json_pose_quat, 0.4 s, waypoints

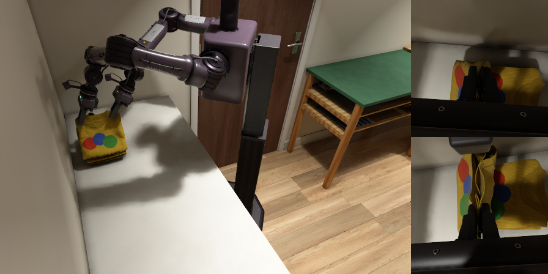R 504 211 1002, 39 47 -79, 64 -75 -14, 7. L 603 294 1003, 26 38 -89, 64 -76 -14, 8. Base. Camera -135 1159 1753, 17 -76 -62, -97 -25 3
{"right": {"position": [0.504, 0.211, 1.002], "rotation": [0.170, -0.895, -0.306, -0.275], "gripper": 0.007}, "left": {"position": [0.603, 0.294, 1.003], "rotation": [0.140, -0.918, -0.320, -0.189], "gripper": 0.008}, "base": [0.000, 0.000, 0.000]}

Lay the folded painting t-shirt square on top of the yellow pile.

{"right": {"position": [0.545, 0.159, 0.947], "rotation": [0.200, -0.896, -0.293, -0.265], "gripper": 0.005}, "left": {"position": [0.644, 0.241, 0.948], "rotation": [0.171, -0.918, -0.311, -0.177], "gripper": 0.006}}
